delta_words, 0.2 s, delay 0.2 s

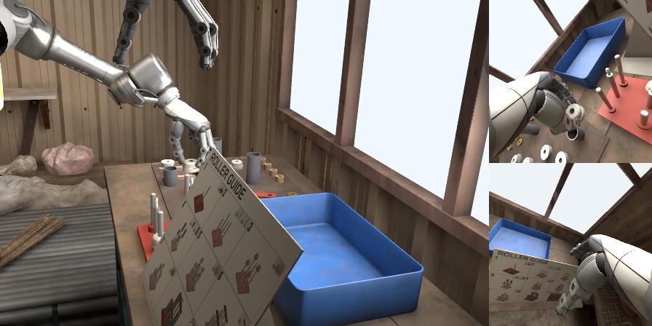R -110 99 717, 0 100 0, 100 0 -8, 104, tips 9 -10 133, 25 112 135, 7 113 135, -11 113 131. L -116 409 1164, 1 100 0, -98 1 21, 28, tips 15 -27 134, 25 -71 135, 7 -71 136, -11 -47 60. Base. Camera 569, 1 33 94, 100 -4 0

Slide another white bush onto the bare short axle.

R right 0 L left 60 up 11 near 76 cw 3 close 15t500488498i499505499m500507498r500500500 B500500500
